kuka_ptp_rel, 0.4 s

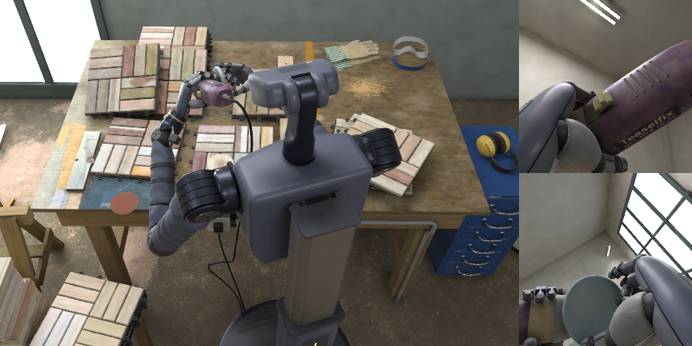R joints 31 9 -22 83 128 -43 -20, 577 30 375, -21 97 15, 85 11 52, 61, tips 15 -3 124, 15 103 124, 6 43 74, -10 41 63, -21 39 58. L joints 18 19 -10 105 142 -44 -56, 499 76 426, 6 -99 10, -41 -11 -91, 45, tips 15 -7 125, 20 -69 124, 4 -63 124, -12 -67 122, -27 -76 109. Torso joints 766. Base. Camera -664 339 1380, 63 -22 -75, -32 -95 1

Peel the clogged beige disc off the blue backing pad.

R: PTP_REL {A1 -0.14, A2 0.47, A3 0.43, A4 0.11, A5 0.22, A6 -0.47, A7 0.17}
R: GRIP(60.6)
R: SET_index({index_x 0.9, index_y -4.7, index_z 0.8})
R: SET_ring({ring_x 0.0, ring_y -0.1, ring_z 1.4})
R: SET_little({little_x -0.3, little_y -0.1, little_z 1.5})
L: PTP_REL {A1 0.01, A2 0.01, A3 -0.04, A4 0.03, A5 -0.02, A6 0.05, A7 0.01}
L: GRIP(29.3)
